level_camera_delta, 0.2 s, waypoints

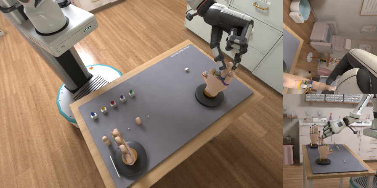R 269 426 368, -3 59 -81, 100 -4 -7, 5, tips 21 47 177, 22 83 179, 9 64 89, -14 61 79, -31 59 72. Base. Camera 1373, -7 85 52, 100 8 0

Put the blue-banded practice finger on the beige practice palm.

R500503500500500500501t500500500i500500500m500500500r500500500l501500500 B500500500
